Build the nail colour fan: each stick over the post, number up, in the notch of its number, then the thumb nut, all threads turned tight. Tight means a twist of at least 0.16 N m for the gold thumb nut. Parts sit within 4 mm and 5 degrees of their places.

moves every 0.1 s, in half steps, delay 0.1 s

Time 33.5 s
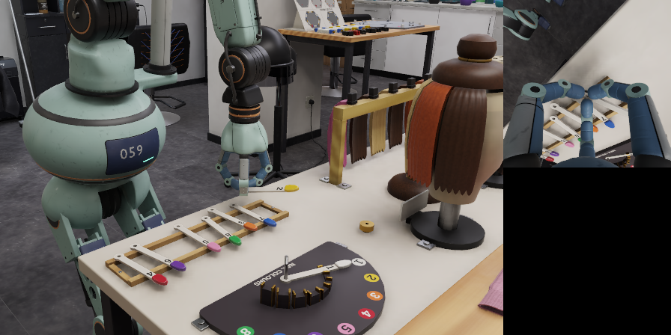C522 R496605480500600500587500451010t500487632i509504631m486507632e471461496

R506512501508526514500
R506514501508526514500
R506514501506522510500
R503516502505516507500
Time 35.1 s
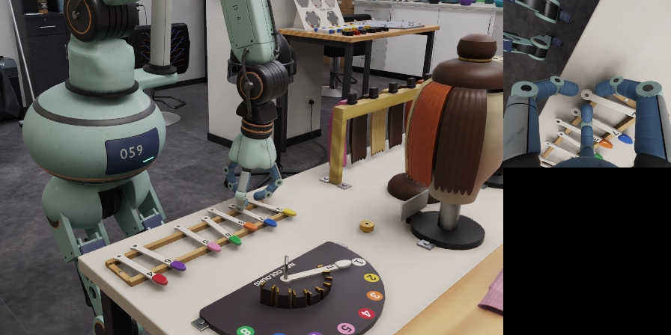C522 R497611480489599509571514431030t500478632i519510632m478513632e477469493

R494500499488486484500
R496502500489490487500m501500501
R497502501493494492500m504498500
Rm505497500
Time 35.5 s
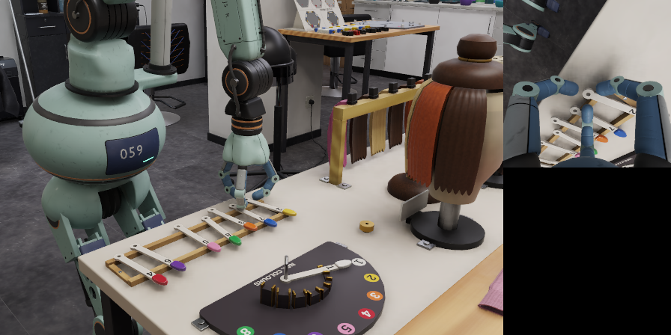C522 R496611480500600500578500437031t500478633i519511633m477514633e475466494

Rm504497500
hold
R501500498500498500500
R503500499500492500500
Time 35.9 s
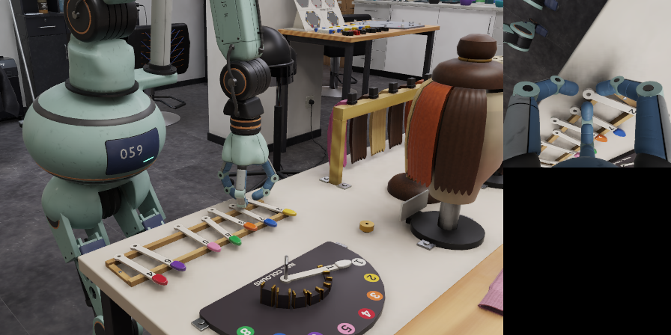C522 R496611480500600500578500438028t500478633i519511633m481511633e475466494

R503500499500488500500
R503500499500490500500m499500500
hold
hold
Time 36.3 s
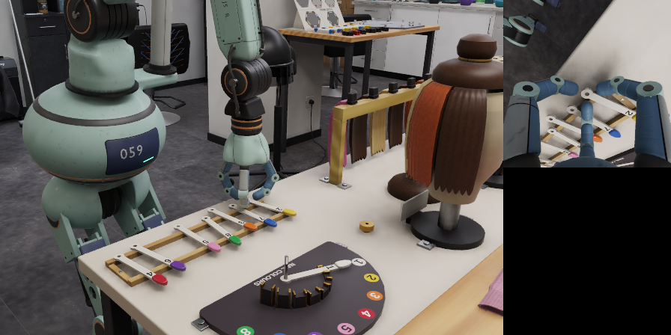C522 R497611480500600500582500443028t500478633i519511633m481511633e475466494

Rt500505500i496498500m504498500
hold
Rt500505500i496498500m504498500
Rt500504500i496497500m504498500
Rt500504500i496497500m504498500
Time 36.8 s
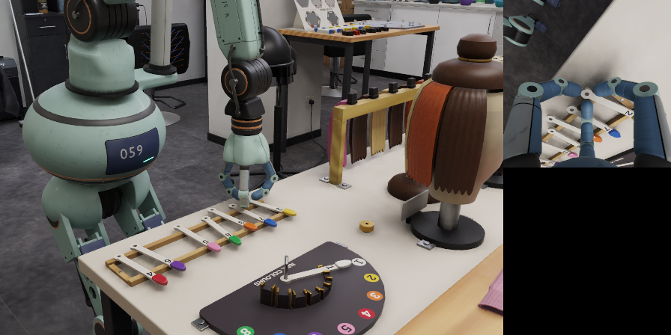C522 R497611480500600500582500443020t500483633i516509633m484509633e475466494

Rt500504500i496497500m504498500
Rt500504500i495498500m504497500
Rt500500499i499500499m501500499
Rt500501498i496499497m504498497
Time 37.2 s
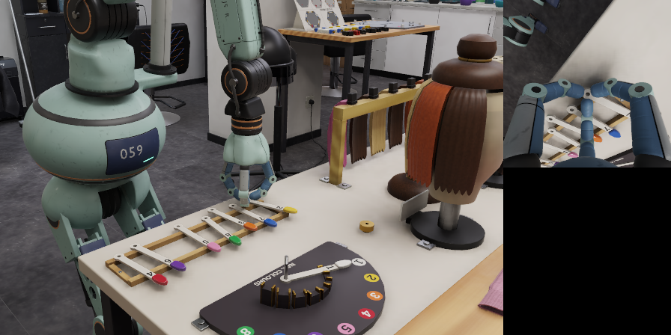C522 R497611480500600500582500443012t500487633i513507634m487507633e475466494

Rt500503497i495498496m505498496
Rt500503498
hold
hold
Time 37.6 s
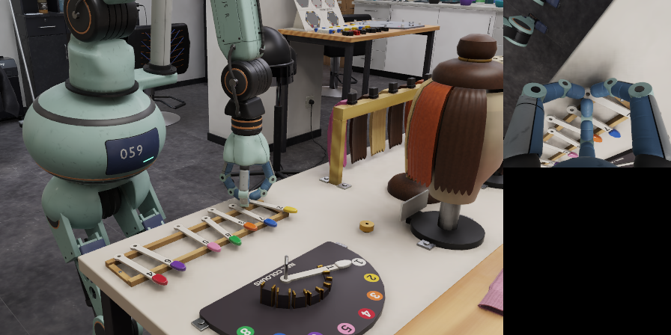C522 R497611480500600500582500443012t500488632i513507633m487507633e475466494

R500494500i494498497m505498497
R500486500
R500480500
R500478500
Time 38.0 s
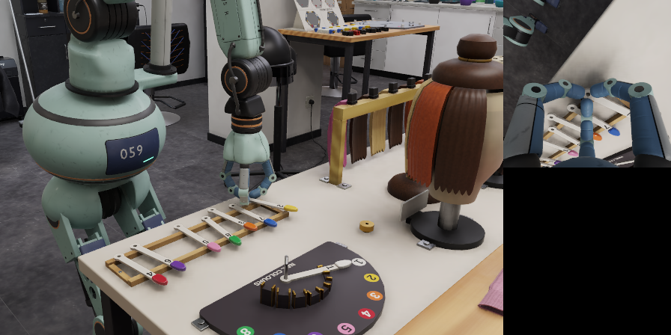C522 R497610480500600500582500443011t500488632i512506633m488507632e474465495

R500478500
R500480500
R499488502
hold
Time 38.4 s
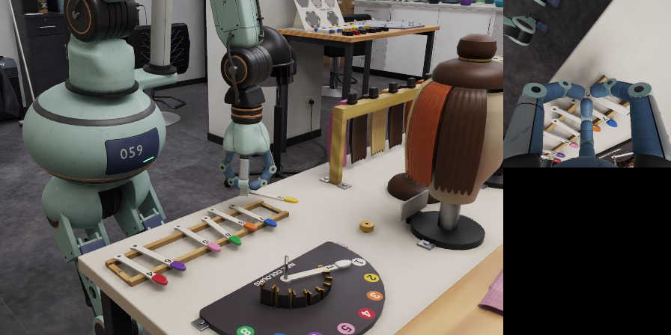C522 R497606480500600500582500443011t500488632i512506633m488506632e472461496

R500500500
hold
R499498497
R502488489500498500500
R505476475502494501500
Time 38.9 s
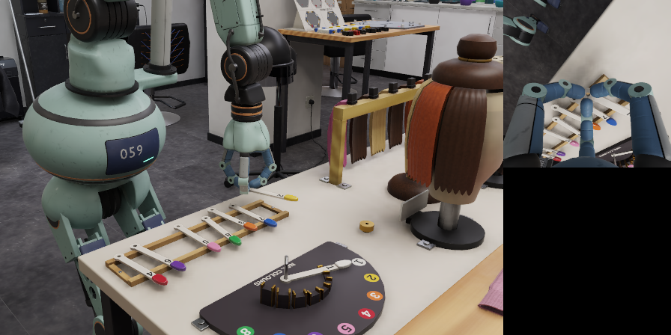C522 R497604480500600500582500443011t500488632i512506633m488506632e471461497

R512466451502488501500
R519460428500480500500
R520466410499474502500
R521474404501472503500
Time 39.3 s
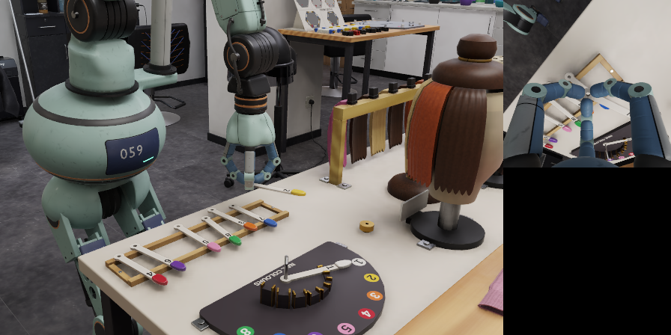C522 R499598470500600500587500451011t500488632i512506633m488506632e467459495

R522480397501470503500
R523486396501470503500
R522492397499470502500
R523496396499468502500
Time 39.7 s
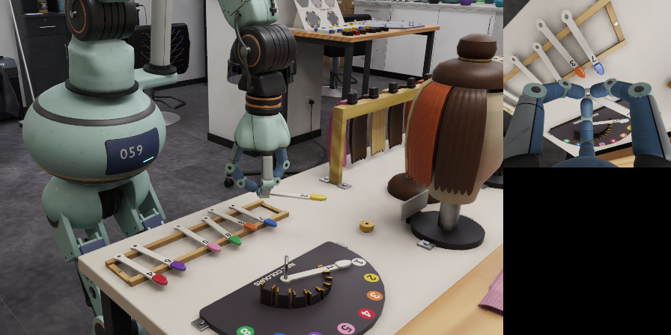C522 R504593448497600501596503471011t500488632i512506633m488506632e467464487

R523500396499470502500
R523506396499470502500
R522510402499474502500
R521512413498478499500
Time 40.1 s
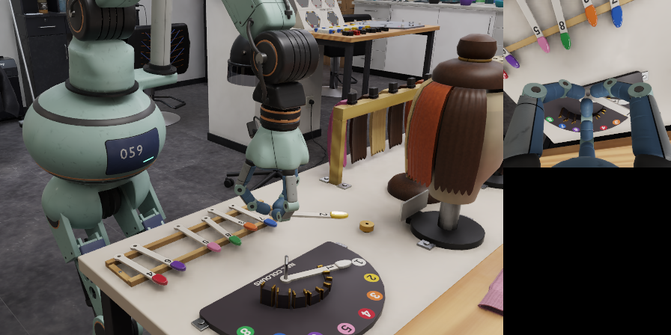C522 R508593425496600501600505494011t500488632i512506633m488506632e468476477

R516512433498486499500
R509512457498494499500
R505508480
R502502492
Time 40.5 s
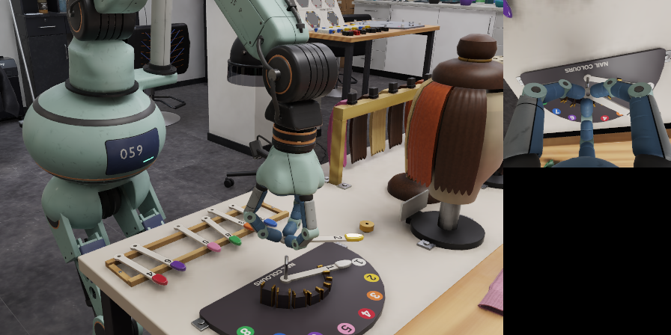C522 R512595411495600501600505505011t500488632i512506633m488506632e470488470

hold
hold
R502514501
R502526501
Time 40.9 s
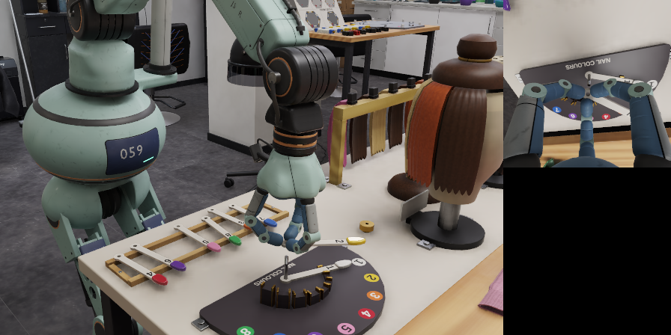C522 R512595410496600500600504505011t500488632i512506633m488506632e470489469

R500524500
R500512500
R500506500
R499506502t500502499i494497496m506499498
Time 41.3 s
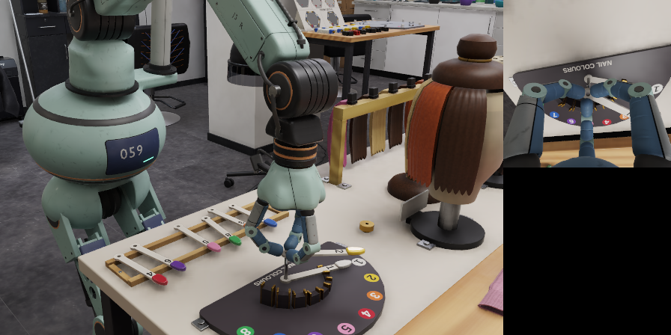C522 R512600410496600500600504505011t500488632i512506633m488506632e470492469

hold
R500504500
hold
Rm505499497
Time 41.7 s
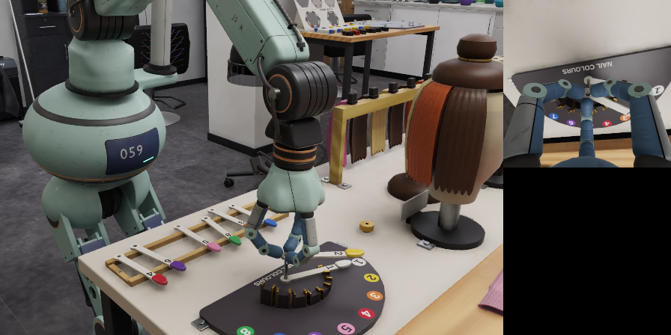C522 R512601410496600500600504505011t500488632i513506633m488506633e471492469

hold
hold
R500512500
R500522500499500502500
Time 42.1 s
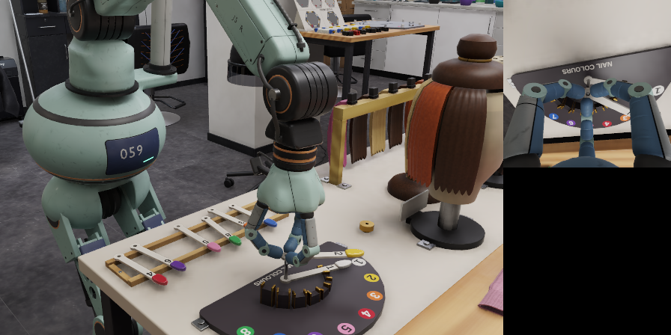C522 R512601410496600500600504505011t500488632i513506633m488506633e471492468

R500530500
R501528498499502502500
R500524500
R500520500
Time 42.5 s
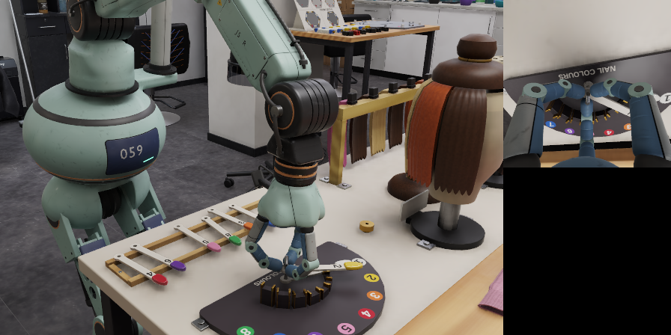C522 R512607410494600499600506504011t500488632i513506633m488506633e472496468

R500516500
R500512500
hold
hold
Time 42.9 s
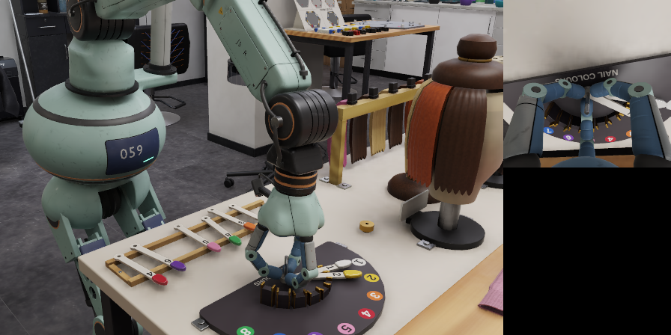C522 R512610410494600499600506504011t500488632i513506633m488506633e472499467

Rt500502499i495499497m504500498
R500502500502500501500t500501500i498499499m501500499
Rt500499500i501501500m499501500
Rt500496500i503502500m497502500
Rt500494500i505503500m495503500
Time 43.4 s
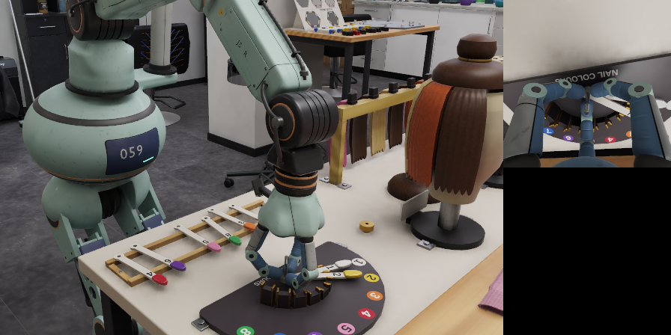C522 R512610410494600500600506504011t500488632i513506633m488506633e472499467

R500500500t500492500i507505500m493504500
Rt500494500i507505500m495503500
hold
Ri501501500m499501500
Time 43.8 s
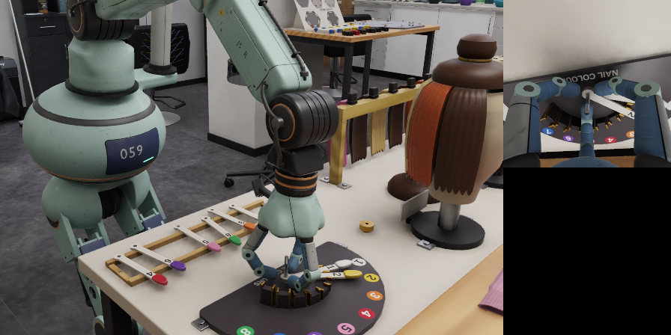C522 R512610410494600500600506504026t500480632i519510633m482510633e472500467

Ri499500500
R500496500
R500482500
R498464503
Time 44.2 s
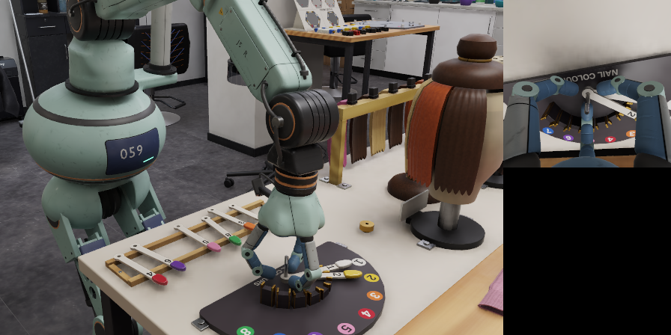C522 R512609410494600500600506504029t500478632i520511632m481511633e472499467

R489448519500504500500
R479440541498512499500
R463454568499522497500
R452478588501532498500
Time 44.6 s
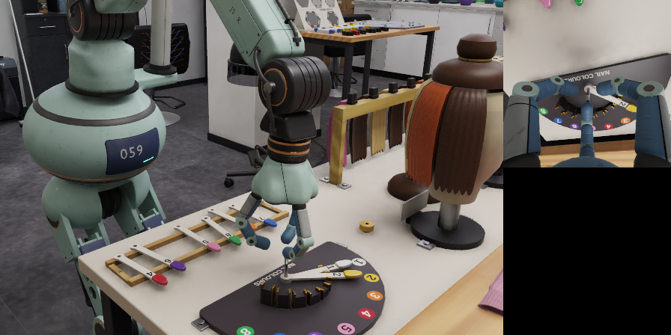C522 R509598416495600499600505498029t500478632i520511632m480511633e470487471

R446490593501538498500
R450496591501538498500
R450500591501538498500
R450504591501540498500
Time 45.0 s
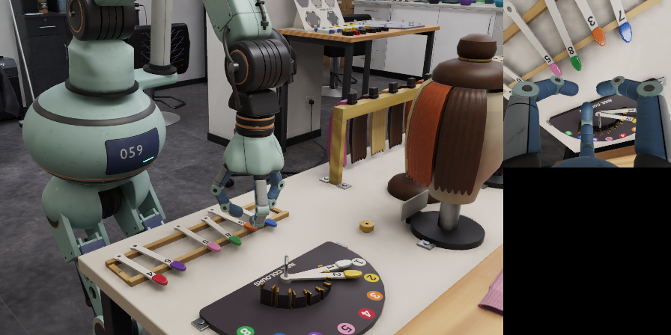C522 R498597436497600500596503471029t500478632i520511632m480511633e465470479

R451508589501540498500
R449512588501538498500
R449518588501536498500
R454522584498532499500
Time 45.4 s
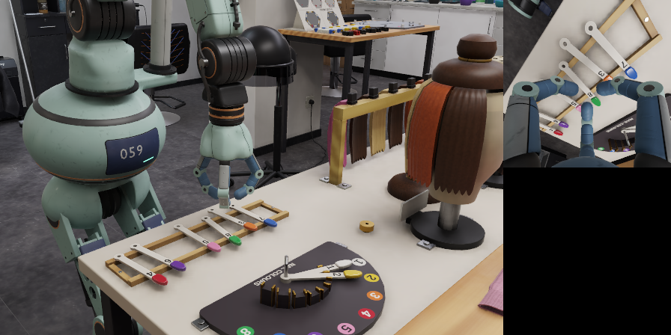C522 R487599455499600500583501444029t500478632i520511632m480511633e462461486

R465524565500522500500
R477520540500510500500
R489514519
hold
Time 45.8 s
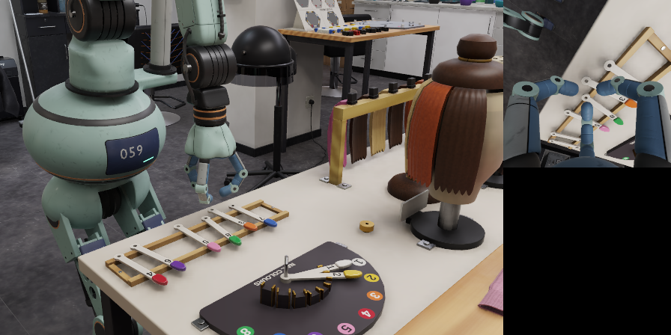C522 R480603467500600500574500433029t500478632i520511632m480511633e462459489

R499500502502500501500
hold
hold
R501512498
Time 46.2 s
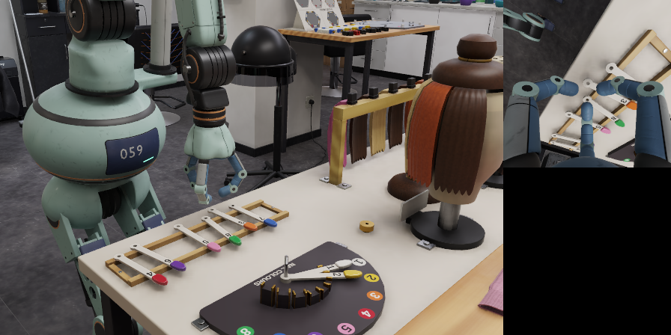C522 R480604468500600500574500433029t500478632i520511632m480511633e462459489

R501526498
R500530500
R500526500
R500520500
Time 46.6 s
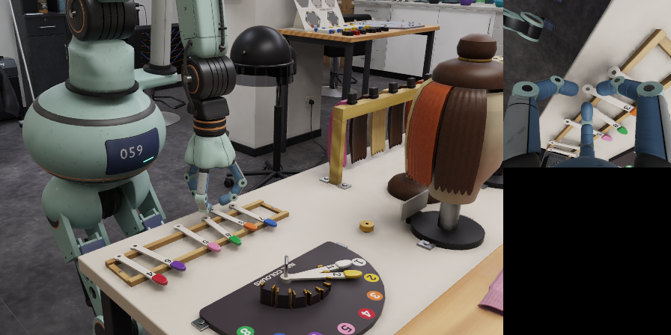C522 R480608468500600500574500433029t500478632i520511632m480511633e464462486

R500514500
R502508501
hold
R500500500
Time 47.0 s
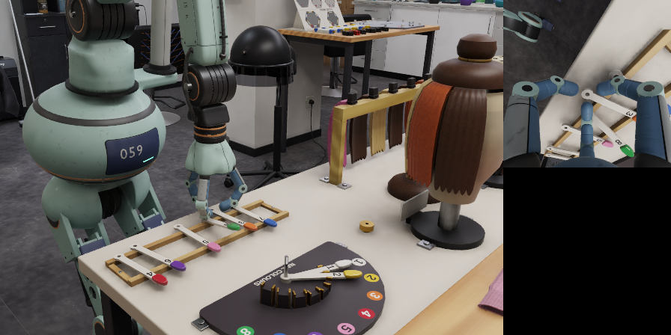C522 R480611468500600500574500433028t500478632i520511632m481511632e466465485

Rt500505500i496498500m504498500
hold
Ri496497500m504498500
Rt500504500i496497500m504498500
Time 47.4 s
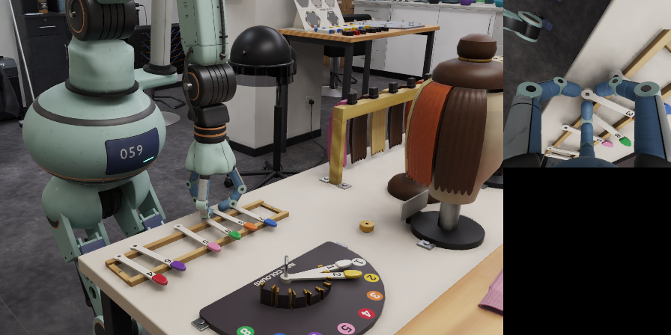C522 R480611468500600500574500433021t500482632i517510633m484509632e466465485

Ri496497500m504498500
Rt500503500i496498500m504498500
Rt500504500i496498500m504498500
Rt500504500i499500500m500500501
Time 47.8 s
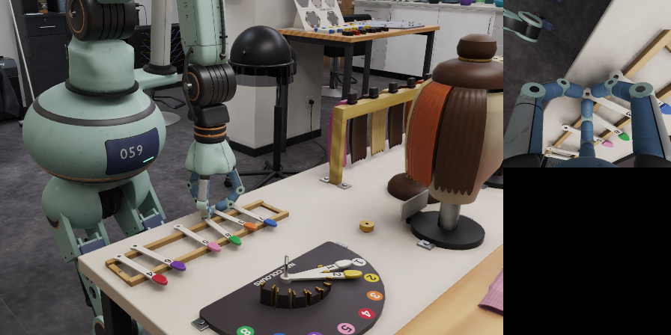C522 R480611468500600500574500433013t500486633i513507633m487507633e466465485

Rt500502500i500500499
Rt500500499i496498497m504498497
Rt500501498i494497496m506497496
hold
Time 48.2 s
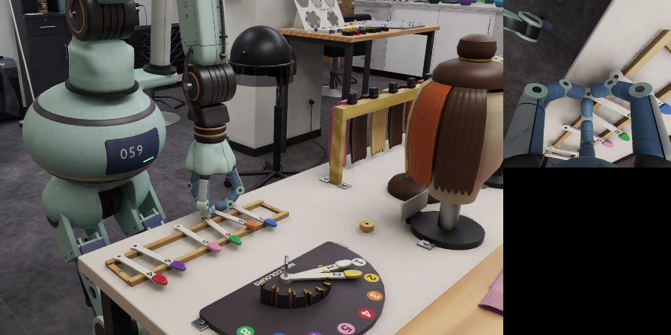C522 R480611468500600500574500433011t500488632i513507633m488507633e466465485

Rt500503498
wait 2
R500494500
R500486500
R500480500
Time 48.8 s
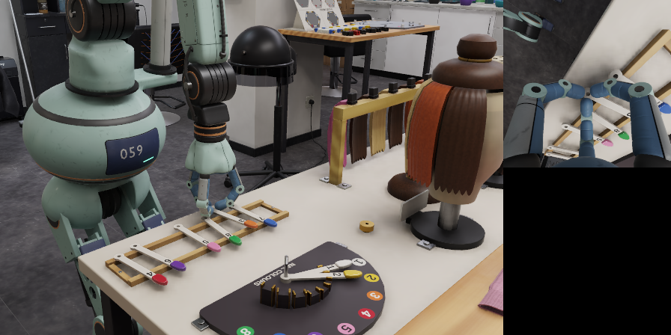C522 R480611468500600500574500433011t500488632i512506633m488506633e466465485

R500478500
R500478500
R500480500
R501486498
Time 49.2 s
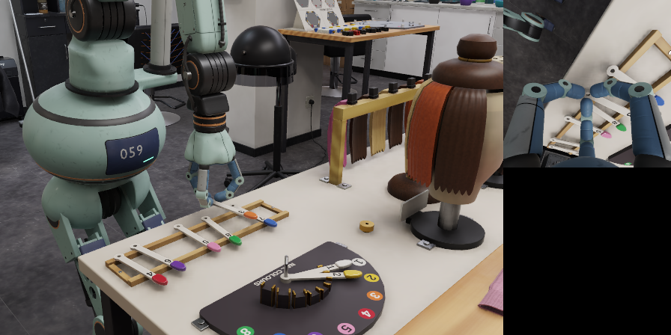C522 R480606468500600500574500433011t500488632i512506633m488506633e463461487

R500494500
hold
hold
R505490491500498500500
R511476481500496500500
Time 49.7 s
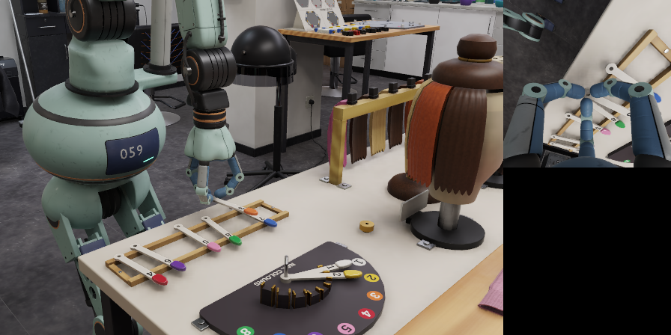C522 R480604468500600500574500433011t500488632i512506633m488506633e463460488

R523466460500492500500
R531462442502486501500
R540466426502482501500
R545474418502482501500
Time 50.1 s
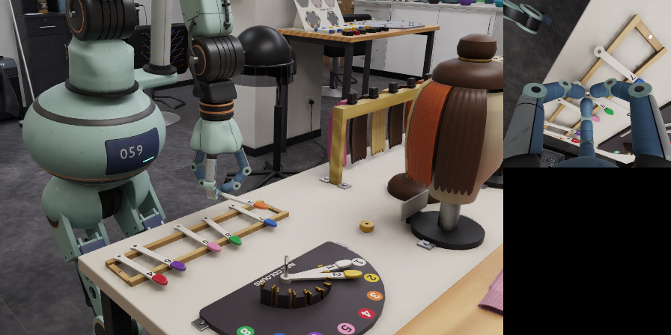C522 R485598460499600501579501438011t500488632i512506633m488506633e460458489

R548480412501480503500
R548486412499478502500
R549492411500478500500
R548496412500478500500
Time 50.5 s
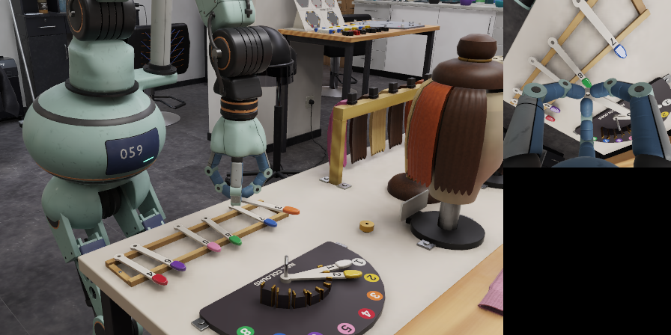C522 R495593441498600501587503451011t500488632i512506633m488506633e462463484

R550500413499480502500
R550504413499480502500
R545510418500482500500
R541512425500486500500
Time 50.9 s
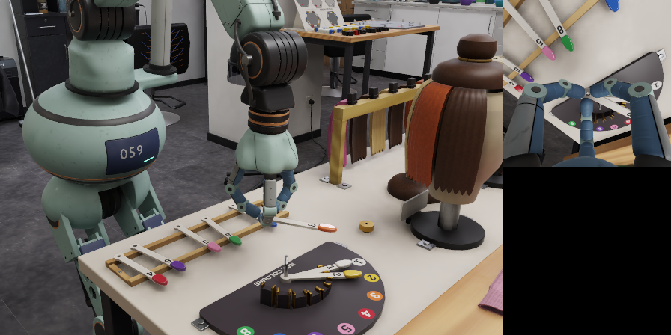C522 R504592425496600502593504463011t500488632i512506633m488506633e467476475

R530512444498492499500
R520510465498496499500
R510506483
hold
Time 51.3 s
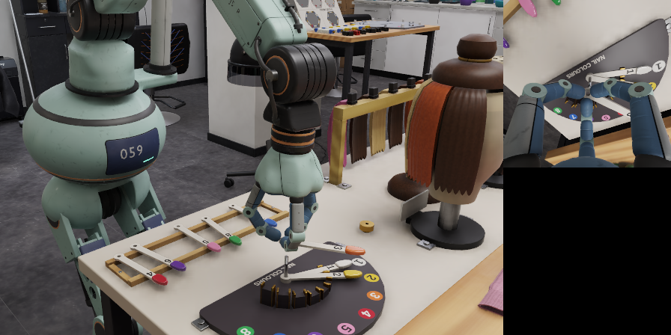C522 R512595410496600502596505472011t500488632i512506633m488506633e470489469

hold
hold
R502514501
R502528501
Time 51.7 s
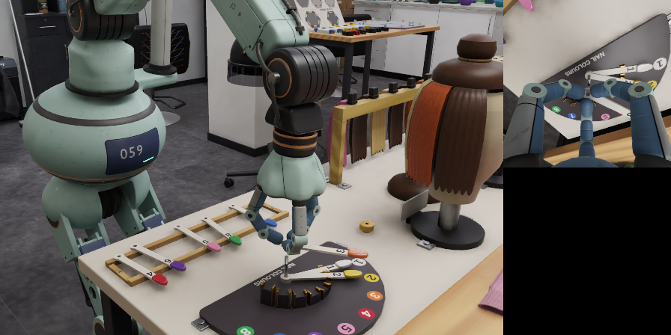C522 R512595410496600502596504472011t500488632i512506633m488506633e470490469

R501526503
R500512500
R500504500
R500504500
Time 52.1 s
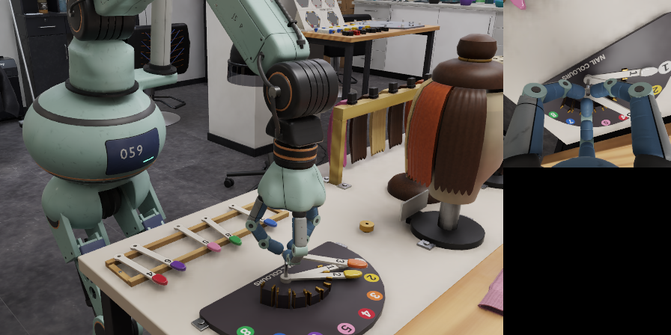C522 R512600410496600501596504472011t500488632i512506633m488506633e470493468

R500506500
R500506500
hold
hold
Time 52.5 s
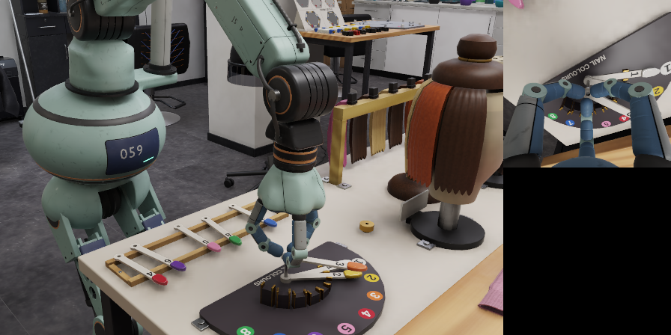C522 R512601410496600501596504472011t500488632i512506633m488506633e471493468

hold
R500510500
R500520500
R500526500501500503500
R500526500
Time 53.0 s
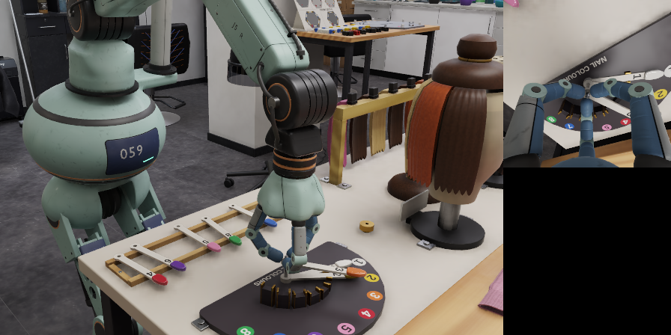C522 R512604410496600502596505472011t500488632i513506632m488506633e471495468

R500524500
R500516500
R500512500
R500510500
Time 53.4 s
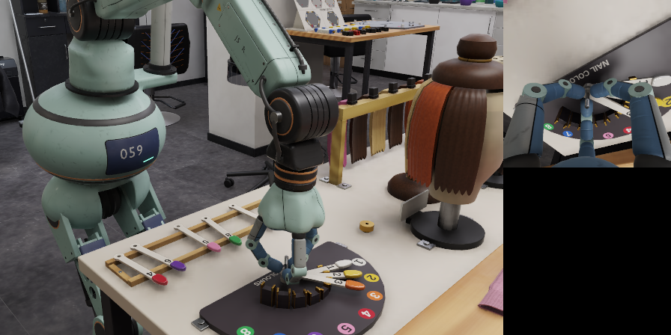C522 R512608410495600502596506472011t500488632i513506633m488506633e472498467

R500506500
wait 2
Rt500501499i497498498m503499498
Rt500499500i499500500m501500500
Rt500498500i502501500m498501500
Rt500496500i504503500m496502500
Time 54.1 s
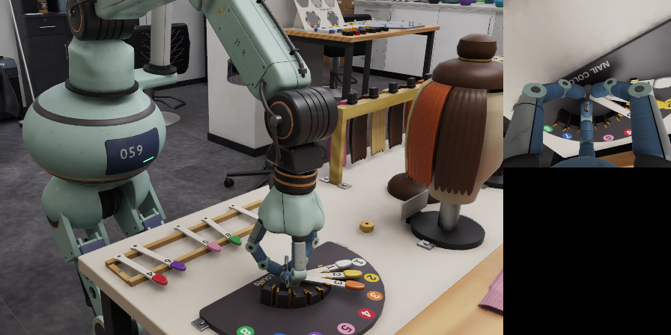C522 R512609410495600502596505472011t500487632i513506633m488506633e472499467

Rt500491500i508505500m492505500
Ri506504500m494504500
Ri503503500
Rm499501500
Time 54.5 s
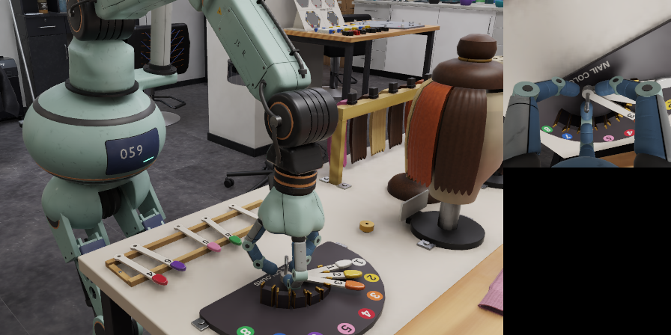C522 R512609410495600502596506472027t500479632i519510632m481510633e472499467

R500490500
R501474498
R487458502500502500500
R465448508500504500500
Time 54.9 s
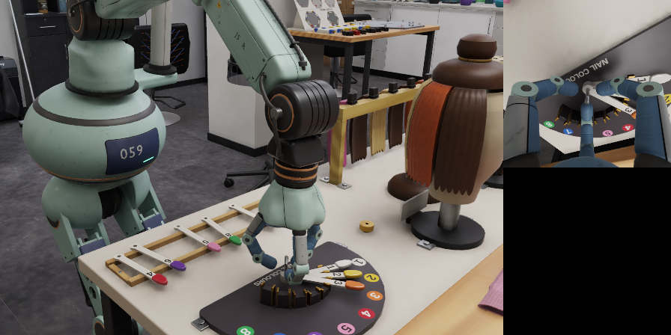C522 R512605410495600502596505472028t500478632i519511632m481511633e472498467

R437452512500508500500
R410468520501514498500
R396484523501518498500
R392494523498520499500
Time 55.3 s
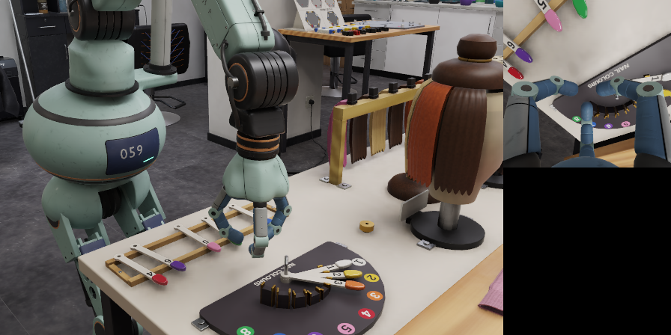C522 R497597413496600502593504464028t500478632i519511632m481511633e465483469

R394500524498522499500
R391502525499524497500
R392506523499522497500
R389510524500522500500
